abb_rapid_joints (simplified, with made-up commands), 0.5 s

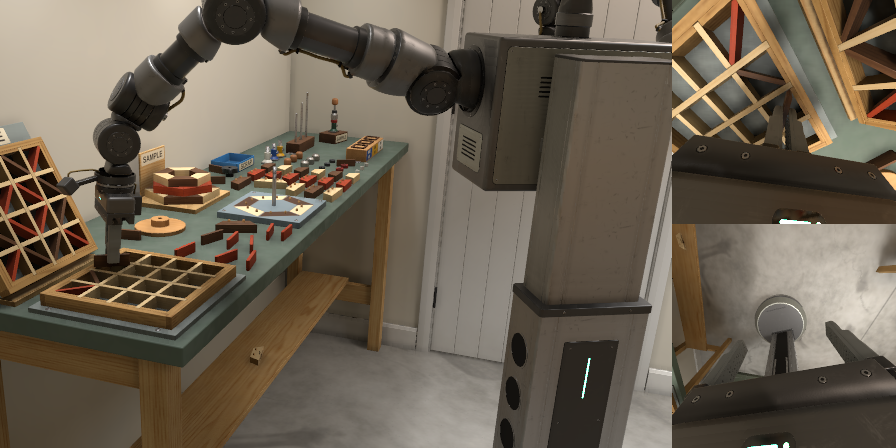R joints 134 21 -99 129 -67 36 -158, 367 -120 303, 0 0 -100, 0 -100 0, 110. L joints 24 114 -95 79 -23 27 3, 51 832 53, -3 8 -100, 95 32 0, 6. Torso joints 773. Base. Camera -1171 665 505, 93 -18 -30, -18 -98 5
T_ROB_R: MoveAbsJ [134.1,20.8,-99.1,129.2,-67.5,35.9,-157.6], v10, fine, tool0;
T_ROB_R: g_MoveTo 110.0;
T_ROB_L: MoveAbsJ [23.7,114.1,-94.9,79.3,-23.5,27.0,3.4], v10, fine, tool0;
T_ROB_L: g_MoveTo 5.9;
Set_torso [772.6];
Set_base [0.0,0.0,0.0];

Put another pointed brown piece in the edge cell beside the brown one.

T_ROB_R: MoveAbsJ [134.1,20.7,-99.1,129.1,-67.5,35.9,-157.7], v10, fine, tool0;
T_ROB_L: MoveAbsJ [24.3,111.7,-96.5,75.1,-22.6,32.4,2.7], v40, fine, tool0;
T_ROB_L: g_MoveTo 0.0;
